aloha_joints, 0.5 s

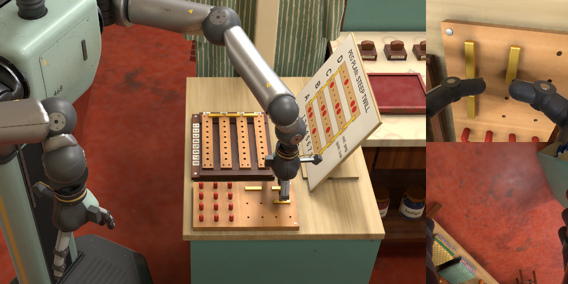R joints 158 60 -144 119 -85 29 45, 421 -384 281, 0 0 -100, 0 100 0, 126, tips 0 -75 145, 23 74 147, 0 74 147, -23 74 147. L joints 94 9 -121 52 -72 21 -108, 657 163 38, -5 7 -100, 46 -88 -8, 20, tips 0 20 129, 23 -102 129, 0 -18 131, -23 -100 132. Torso joints 776. Base. Camera 1007 -999 1300, -32 67 -67, 90 44 1
[1.643, 0.157, -2.113, 0.901, -1.264, 0.363, -1.891, 0.16, 0.000, 0.020, 0.129, 0.023, -0.102, 0.129, 0.000, -0.018, 0.131, -0.023, -0.100, 0.132, 2.756, 1.041, -2.510, 2.077, -1.480, 0.514, 0.794, 1.00, 0.000, -0.075, 0.145, 0.023, 0.074, 0.147, 0.000, 0.074, 0.147, -0.023, 0.074, 0.147, 0.776, 0.000, 0.000, 0.000]

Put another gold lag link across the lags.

[1.601, 0.076, -2.149, 0.769, -1.245, 0.401, -1.919, 0.16, 0.000, 0.021, 0.129, 0.023, -0.102, 0.129, 0.000, -0.018, 0.131, -0.023, -0.103, 0.128, 2.757, 1.042, -2.510, 2.077, -1.480, 0.515, 0.793, 1.00, 0.000, -0.075, 0.145, 0.023, 0.074, 0.147, 0.000, 0.074, 0.147, -0.023, 0.074, 0.147, 0.776, 0.000, 0.000, 0.000]
